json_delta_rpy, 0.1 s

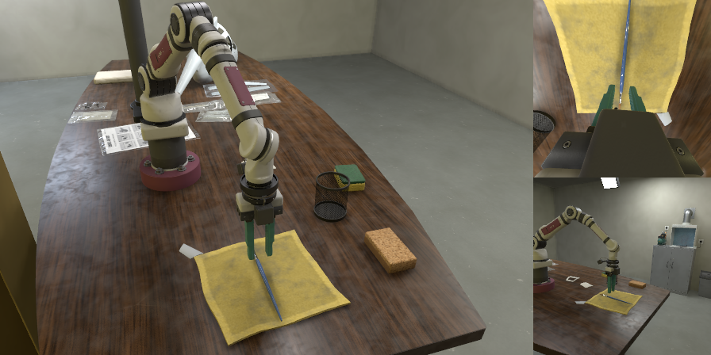R 147 -450 55, 0 1 -100, -100 -1 0, 26. Camera -9 -1053 603, 23 82 -52, 96 -27 0

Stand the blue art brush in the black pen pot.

{}
